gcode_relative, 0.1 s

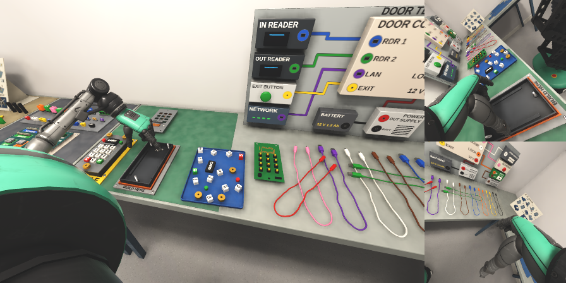R 289 -398 363, -1 1 -100, 94 -34 -1, 96, tips 15 -12 123, 21 106 124, 4 106 125, -13 107 122, -28 104 102. L 351 510 103, -1 -1 -100, -36 93 -1, 72, tips 15 12 123, 15 -106 124, 6 -44 74, -10 -40 68, -21 -39 60. Base. Camera 96 47 507, 64 43 -64, 54 -84 -3

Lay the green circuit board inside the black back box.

T2 G91 G1 X11.9 Y-18.9 Z-1.3 A0.0 B0.0 C4.5 S71.9
